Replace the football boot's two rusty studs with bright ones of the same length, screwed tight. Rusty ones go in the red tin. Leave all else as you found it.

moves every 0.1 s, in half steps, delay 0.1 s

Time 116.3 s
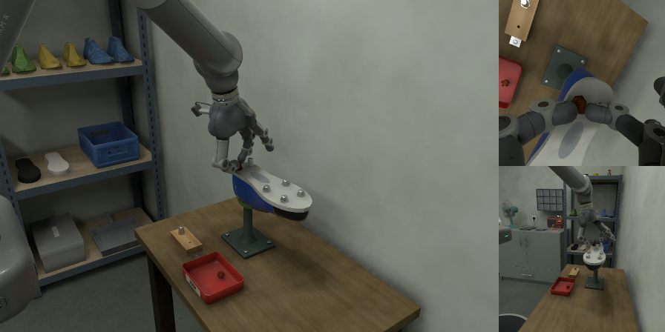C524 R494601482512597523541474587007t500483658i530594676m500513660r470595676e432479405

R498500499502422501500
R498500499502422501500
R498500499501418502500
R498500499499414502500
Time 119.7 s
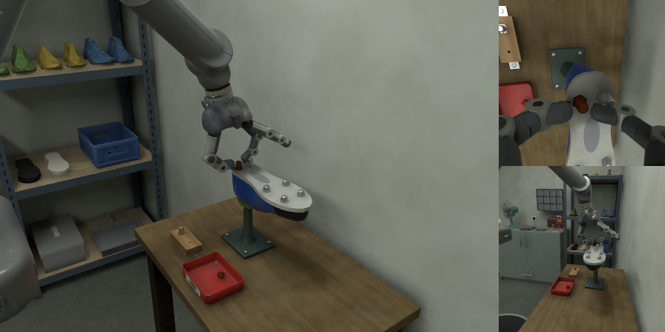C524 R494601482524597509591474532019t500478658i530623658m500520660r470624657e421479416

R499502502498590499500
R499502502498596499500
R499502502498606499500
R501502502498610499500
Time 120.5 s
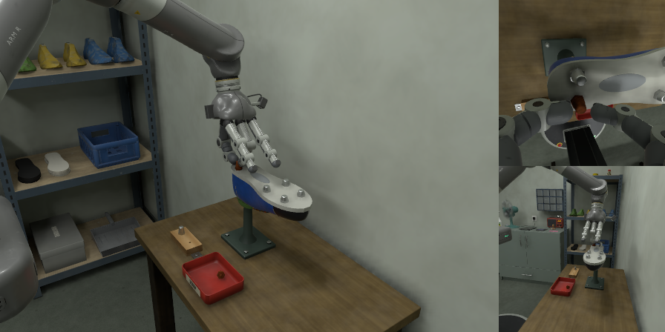C524 R494601482508597475530474408019t500478658i530623658m500520660r470624657e417497441

R502502499500602500500
R502500499499562502500
hold
hold
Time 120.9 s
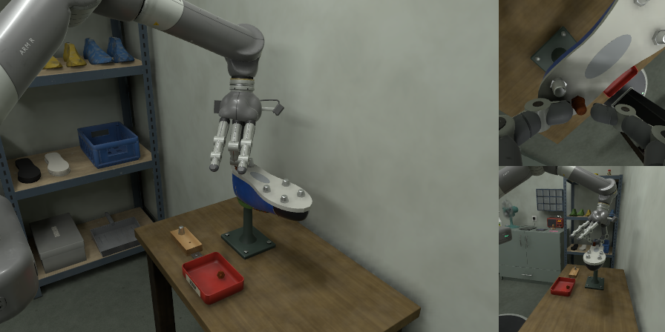C524 R494601482495597474482474405019t500478658i530623658m500520660r470624657e421503445

hold
hold
hold
R500500500501500498500t500505500i500502498m500495500
R500500500501502498500
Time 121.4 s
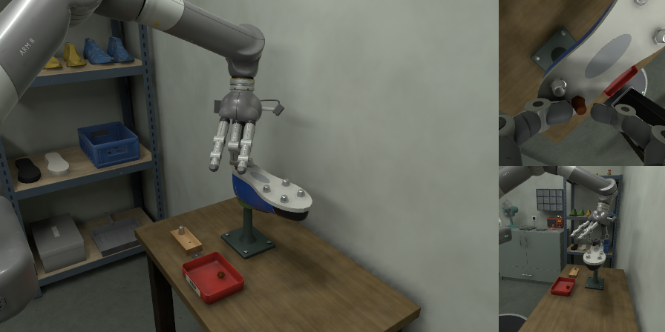C524 R494601482496597475483474405017t500479658i530623658m500519660r470624657e421503445

Rt500505500m500495500
Rt500504500i500502498m500495500
Rt500499500m500498500
Rt500505496i500500499m500490494r500497502
Rt500512492i500497502m500480487r500493506
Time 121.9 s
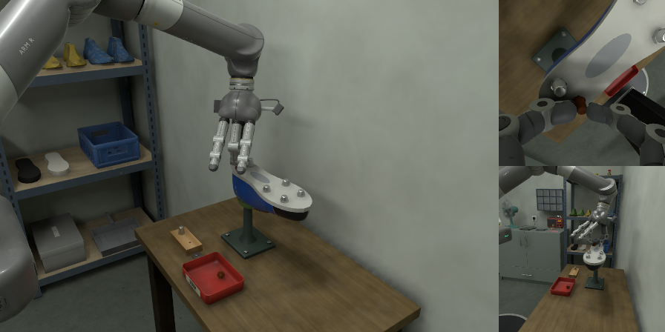C524 R494601482496597475482474405010t500481659i530622660m500515661r470624657e421503445

R500500500500492500500t500518488i500494505m500473481r500492506
R499500498500452500500i500494504m500474482r500492506
R499500498500410500500t500519488i500495503m500473482r500492506
R499500498498392499500i500497502r500492505
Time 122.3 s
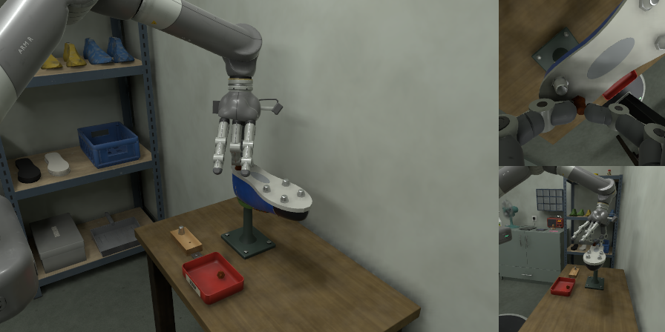C524 R494601482500597475497475403008t500482658i530613667m500513659r470616664e420501444

R499500498498388499500i500500499r500492505
R499502498499388502500i500502499r500492505
R499502498499388502500r500492505
R499502498498388499500r500492504
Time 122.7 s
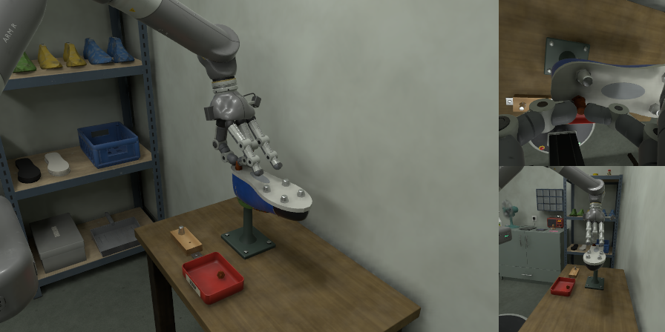C524 R494601482520597485577475441008t500482658i530605672m500513659r470605671e415488432

R499502498498390499500r500491504
R499502498500398500500
R499502498500406500500
R499502498500414500500
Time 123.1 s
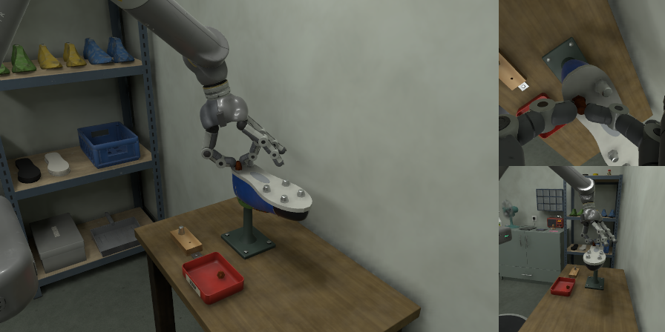C524 R494601482526597502596474506007t500482659i530607671m500513660r470596675e418481422

R499502498500420500500
R499502498500422500500
R499502498500424500500
R499502498500424500500
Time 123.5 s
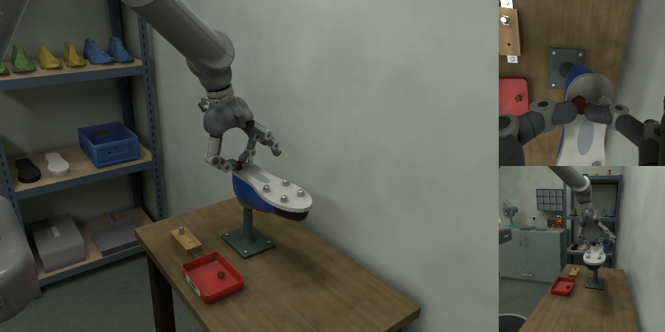C524 R494601483520597517574474563007t500483659i530607671m500513660r470595675e425478411

R498502499500424500500
R498502499500422500500
R498502499501422502500
R498502499501422502500
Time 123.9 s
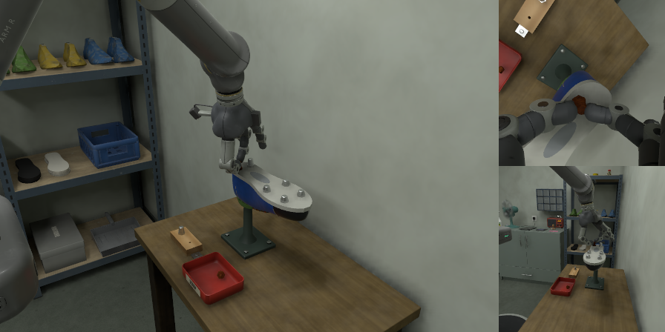C524 R494601483506597525519474595007t500483659i530607671m500513660r470595675e437481402

R498502499502416501500
R498500499500412500500
R498500499499410502500
R498502499501408502500
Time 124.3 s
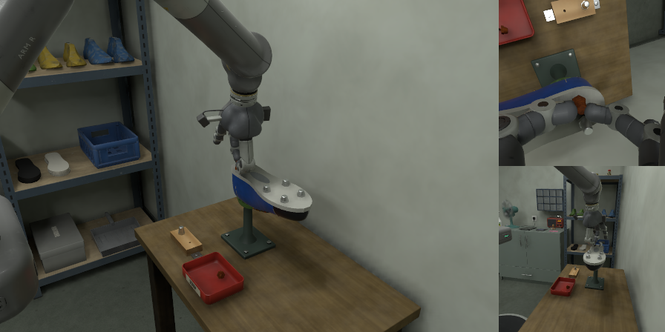C524 R494601483492597523465475590007t500482659i530607671m500513660r470595675e446486399

R498502499502406501500
R498500499502404501500
R498500499501406502500
R498500499501436502500
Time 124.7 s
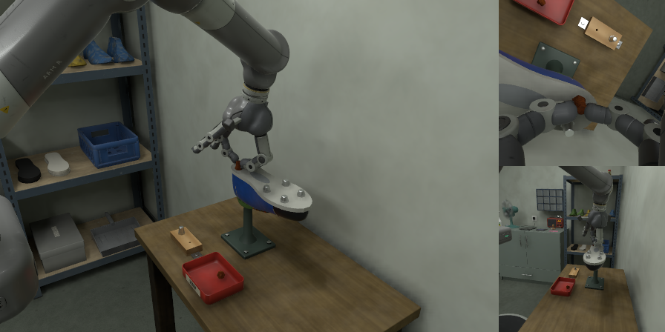C524 R494601483478597512414475545007t500482659i530607671m500513660r470595675e456495401

R498502499499476502500t500519486m500473482r500499501
hold
hold
Rt500512492m500483490
